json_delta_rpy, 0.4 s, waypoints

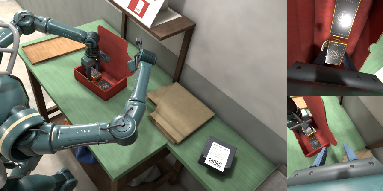R 602 -188 996, 38 54 -75, 91 -35 21, 53. L 532 35 839, 0 0 -100, -100 -4 0, 49. Base. Camera -112 -774 1780, 56 41 -72, 67 -73 11

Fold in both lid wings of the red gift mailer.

{"right": {"position": {"x": -0.4, "y": -0.1, "z": 0.2}}, "left": {"position": {"x": -0.6, "y": 0.8, "z": -11.0}, "rotation": {"roll": 0.1, "pitch": -0.1, "yaw": 0.0}, "grip": 0.55}}
